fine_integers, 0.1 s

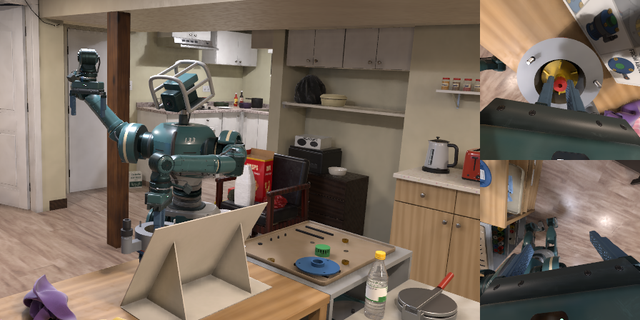R 297 -292 467, 0 0 -100, 0 -100 0, 110. L 603 118 154, 1 -1 -100, 100 5 1, 24. Base. Camera 1984 637 652, -97 -19 -18, -20 98 5
29664,-29199,46710,-31413,-5,0,11000,60258,11817,15430,21604,22639,11,2389,0,0,0

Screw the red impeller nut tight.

29666,-29201,46710,-31413,-5,0,11000,60259,11798,15439,23314,20874,-4,1400,4,-1,0
